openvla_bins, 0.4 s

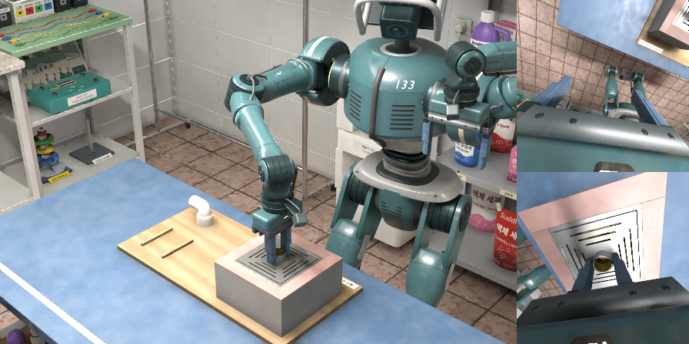R 44 179 1673, 3 87 49, -70 36 -61, 33. L 405 -35 1579, 2 88 48, -80 -27 53, 110. Base. Camera 1090, -2 -88 -48

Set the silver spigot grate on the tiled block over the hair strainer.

128 129 129 129 128 128 110 128 128 128 128 128 128 255 128 128 128
